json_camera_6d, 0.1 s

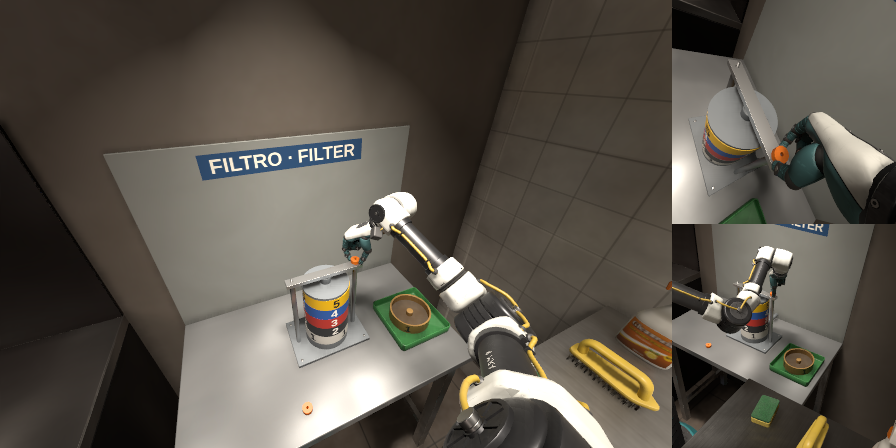R 60 106 771, 0 86 52, -88 -25 42, 10, tips 16 31 123, 17 65 125, 7 45 62, -10 42 57, -22 41 51. Base. Camera 790, 0 -85 -52
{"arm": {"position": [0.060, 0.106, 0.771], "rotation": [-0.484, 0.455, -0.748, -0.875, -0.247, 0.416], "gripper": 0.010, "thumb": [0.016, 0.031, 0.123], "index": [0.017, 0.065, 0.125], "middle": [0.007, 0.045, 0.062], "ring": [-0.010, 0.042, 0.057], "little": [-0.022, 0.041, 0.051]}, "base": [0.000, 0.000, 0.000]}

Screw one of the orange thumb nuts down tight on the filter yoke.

{"arm": {"position": [0.060, 0.107, 0.771], "rotation": [-0.760, 0.341, -0.554, -0.650, -0.392, 0.650], "gripper": 0.000, "thumb": [0.022, 0.063, 0.108], "index": [0.021, 0.032, 0.109], "middle": [0.007, 0.045, 0.063], "ring": [-0.010, 0.043, 0.056], "little": [-0.021, 0.041, 0.051]}, "base": [0.000, 0.000, 0.000]}
